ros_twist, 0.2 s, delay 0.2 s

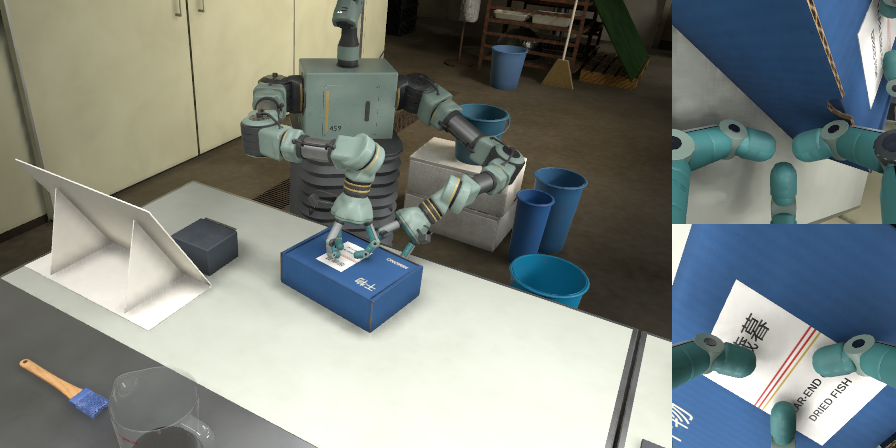R 623 -102 85, 14 -15 -98, -63 75 -21, 41, tips 0 -28 132, 25 14 133, -25 14 133. L 548 -9 44, 6 -81 -59, 43 -51 74, 14, tips 0 15 133, 13 -7 133, -13 -8 133. Base. Camera 1729 -330 803, -86 16 -49, 16 99 4

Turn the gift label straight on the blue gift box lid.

right_twist: {linear: {x: -0.030, y: 0.038, z: -0.002}, angular: {x: 0.00, y: 0.00, z: 0.00}}
right_gripper: {position: 0.045}
right_thumb: {thumb_x: 0.000, thumb_y: 0.000, thumb_z: 0.000}
right_index: {index_x: 0.000, index_y: 0.000, index_z: 0.000}
right_middle: {middle_x: 0.000, middle_y: 0.000, middle_z: 0.000}
left_twist: {linear: {x: 0.000, y: 0.000, z: 0.000}, angular: {x: 0.00, y: 0.00, z: 0.00}}
left_gripper: {position: 0.014}
left_thumb: {thumb_x: 0.000, thumb_y: 0.000, thumb_z: 0.000}
left_index: {index_x: 0.000, index_y: 0.000, index_z: 0.000}
left_middle: {middle_x: 0.000, middle_y: 0.000, middle_z: 0.000}
cmd_vel: {linear: {x: 0.000, y: 0.000}, angular: {z: 0.00}}
